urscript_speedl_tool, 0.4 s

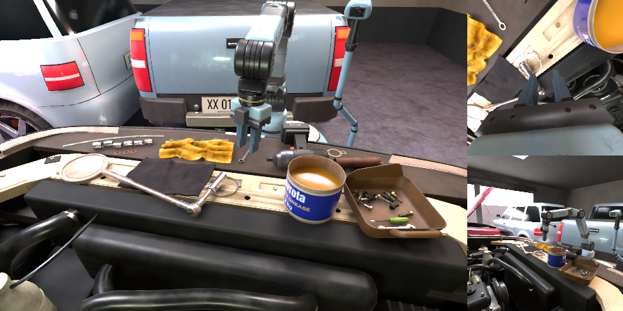R 34 387 584, -5 100 -4, 74 1 -67, 32. Camera 562, -1 59 81, 100 1 0

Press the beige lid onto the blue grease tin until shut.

speedl(in_tool([-0.101, -0.214, 0.025, 0.08, -0.02, -0.45]), a=5)
rq_move(169)
